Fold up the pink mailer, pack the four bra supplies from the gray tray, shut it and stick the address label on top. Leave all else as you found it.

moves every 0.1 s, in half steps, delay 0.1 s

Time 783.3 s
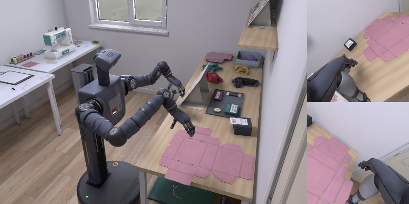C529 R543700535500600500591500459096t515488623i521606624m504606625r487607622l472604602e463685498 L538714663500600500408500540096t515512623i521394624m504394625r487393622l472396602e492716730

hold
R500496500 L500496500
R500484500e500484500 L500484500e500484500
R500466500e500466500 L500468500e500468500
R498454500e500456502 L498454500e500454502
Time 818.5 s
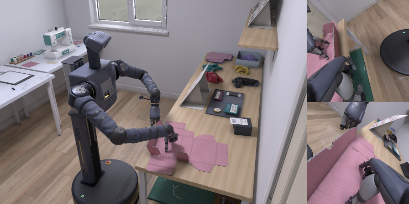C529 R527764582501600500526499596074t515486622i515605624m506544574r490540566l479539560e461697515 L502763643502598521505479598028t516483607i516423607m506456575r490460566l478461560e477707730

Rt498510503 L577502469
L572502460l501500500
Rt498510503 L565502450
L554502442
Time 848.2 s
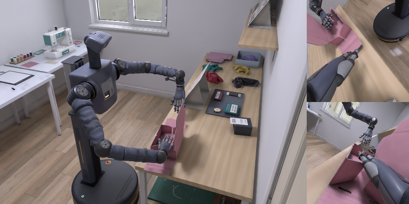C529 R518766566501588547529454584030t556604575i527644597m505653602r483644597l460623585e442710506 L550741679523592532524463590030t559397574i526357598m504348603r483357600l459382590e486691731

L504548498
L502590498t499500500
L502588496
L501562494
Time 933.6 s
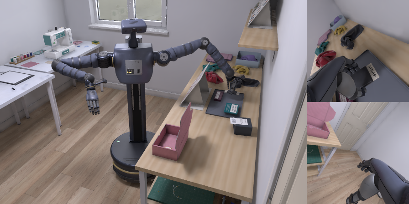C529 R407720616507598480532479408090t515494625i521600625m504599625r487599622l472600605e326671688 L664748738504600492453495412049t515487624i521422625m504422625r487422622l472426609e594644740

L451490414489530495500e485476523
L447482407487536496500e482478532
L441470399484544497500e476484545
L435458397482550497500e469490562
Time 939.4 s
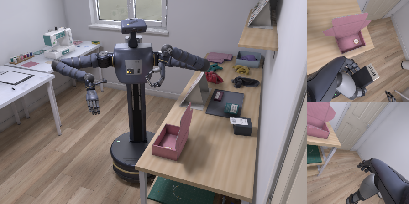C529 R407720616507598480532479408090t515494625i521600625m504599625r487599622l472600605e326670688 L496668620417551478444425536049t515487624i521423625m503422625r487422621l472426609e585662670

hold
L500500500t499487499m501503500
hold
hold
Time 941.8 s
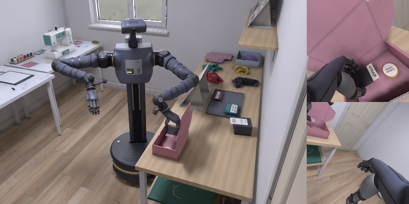C529 R407720616507598480532479408090t515494625i521600625m504599625r487599622l472600605e326671689 L533744591500600500406500534050t514487624i522422625m504422625r487421621l472426609e567684654

L502566499
L502562501
L500542500e492514500
L500522500e496504499
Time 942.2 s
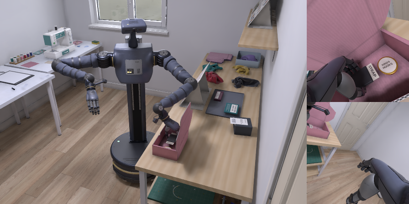C529 R407720616507598480532479408090t515494625i521600625m504599625r487599622l472600605e326671689 L533760590500600500406500535049t515487624i522422625m504422625r487421621l472426609e564691655

L500512500e498502499
L499512502
L500506500
hold
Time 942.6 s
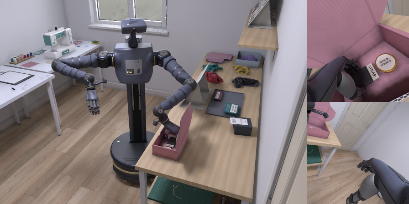C529 R407720616507598480532479408090t515494625i521600625m504599625r487599622l472600605e326671689 L533763590500600500406500534049t515487624i522422625m504422625r487421621l472426609e564692655

hold
Lt500491500i500505500
Lt500497500i500502500m500501500r500501500
Lt500501500i500499500m500499500r500499500l500499500
Lt500502500i500498500m500497500r500497500l500497500
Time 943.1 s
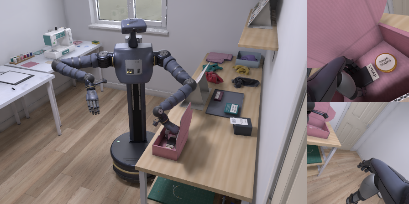C529 R407720616507598480532479408090t515494625i521600625m504599625r487599622l472600605e326671689 L533763590500600500406500534051t515488625i522422625m504422626r487421622l472426609e564692655

Lt500503500i500496500m500496500r500496500l500496500
Lt500504500i500495500m500495500r500495500l500495500
Lt500508500i500490500m500491500r500490500l501486500
Li499492500r500492500
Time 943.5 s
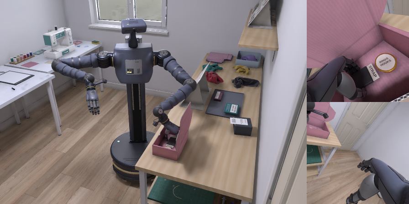C529 R407720616507598480532479408090t515494625i521600625m504599625r487599622l472600605e326671689 L533763590500600500406500534058t515491625i522418625m504418626r487417622l472422609e564692655

Lt500504500l501493499
Ll500497499
Li500499500
hold
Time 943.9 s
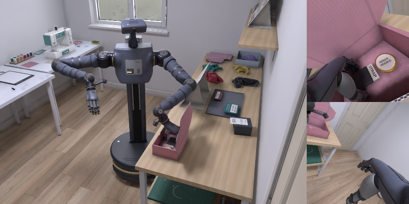C529 R407720616507598480532479408090t515494625i521600625m504599625r487599622l472600605e326671689 L533763590500600500406500534071t515497625i521411625m504410626r487410622l473410609e564692655

hold
L500492500
L500478500
L496434501
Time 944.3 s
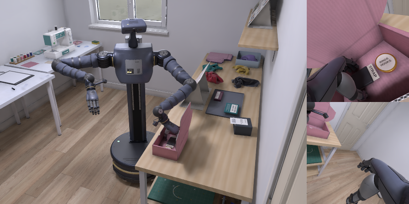C529 R407720616507598480532479408090t515494625i521600625m504599625r487599622l472600605e326671689 L533761590500600500406500534072t515497625i521410625m504410626r487410622l472408608e564691655

L491396508
L499398539e534454512
L511422574e553460533
L523450603e562472550
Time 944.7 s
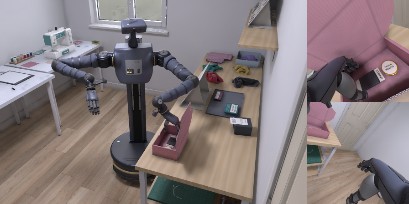C529 R407720615507598480532479408090t515494625i521600625m504599625r487599622l472600605e326671689 L533742596500600499406501534072t515497625i521410625m504410626r487410622l472408608e572682658

L531472618e566466559
L534484623e563454563
L538486622502496501500e562464573
L561486608500480506500e564480594
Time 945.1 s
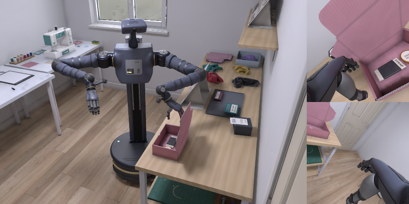C529 R407720616507598480532479408090t515494625i521600625m504599625r487599622l472600605e326671689 L539736618500600499406501535072t515497625i521410625m504410626r487410622l472408608e583676668

L588488591499462510500
L607490576498452514500
L614492565497446516500
L615490562497444516500
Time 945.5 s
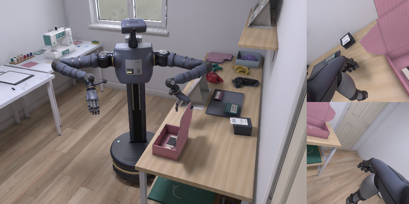C529 R407720616507598480532479408090t515494625i521600625m504599625r487599622l472600605e326671689 L559732640492600495400493506072t515497625i521410625m504410626r487410622l472408608e598671699

L615490562495444515500
L616490560495444515500
L616490560496444513500
L615490562496444513500
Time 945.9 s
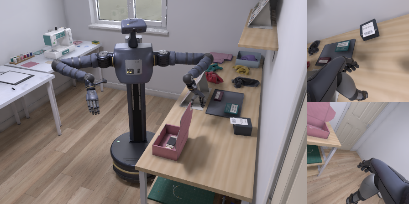C529 R407720616507598480532479408090t515494625i521600625m504599625r487599622l472600605e326671689 L585730653484598487409480464072t515497625i521410625m504410626r487410622l472408608e600666726

L613490561495444515500
L613490561495444515500e487496563
L611490562496442513500e488502548
L592494569499440510500e488498540
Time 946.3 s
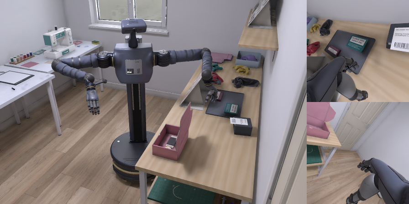C529 R407720616507598480532479408090t515494625i521600625m504599625r487599622l472600605e326671689 L607728665480595477431470434072t515497625i521410625m504410626r487410622l472408608e598665739

L566498578504440507500e489500536
L543502588509440505500e487498536
L527504592513440504500
L520506594515440505500
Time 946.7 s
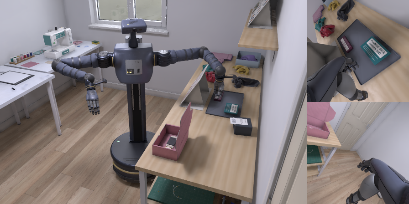C529 R407720616507598480532479408090t515494625i521600625m504599625r487599622l472600605e326671689 L623727682487595471470468410072t515497625i521410625m504410626r487410622l472408608e595664747

L520506594515440505500e484474531
L520506592513440504500e488458519
L520506592513440504500e488448513
L520504592513440506500e489454507
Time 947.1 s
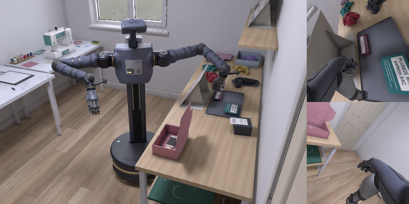C529 R407720616507598480532479408090t515494625i521600625m504599625r487599622l472600605e326671689 L628729703496597477516478404072t515497625i521410625m504410626r487410622l472408608e592659754

L522504592513440506500e492458500
L522506592515440505500e497460489
L522506592515440505500e501468484
L523506590513440504500e505476476
